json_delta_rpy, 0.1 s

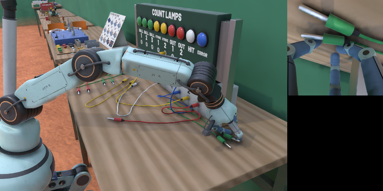R 637 -442 16, 54 -3 -84, 13 99 4, 25, tips 0 -35 147, 8 7 145, -13 8 147. Base. Camera 113 -923 473, 35 83 -43, 91 -41 -3

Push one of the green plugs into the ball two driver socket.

{"arm": {"position": {"x": -8.5, "y": 0.1, "z": 0.0}, "rotation": {"roll": 0.0, "pitch": 0.2, "yaw": -1.1}, "grip": 0.22, "index": {"index_x": 4.0, "index_y": 0.9, "index_z": 1.0}}}
